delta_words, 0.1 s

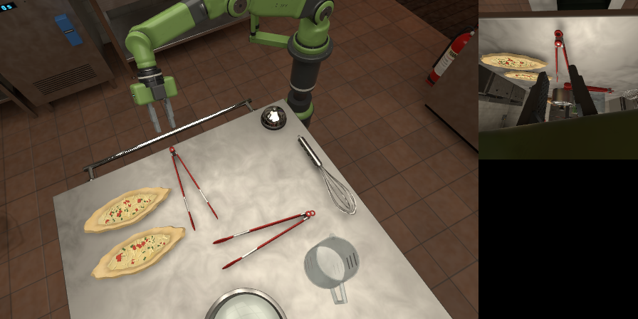R -247 624 454, 12 81 -57, 81 26 53, 33. Camera 1628, -5 87 49, 100 6 0

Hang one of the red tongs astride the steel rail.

R left 1 down 39 near 3 tipnear 4 cw 4 tipright 6
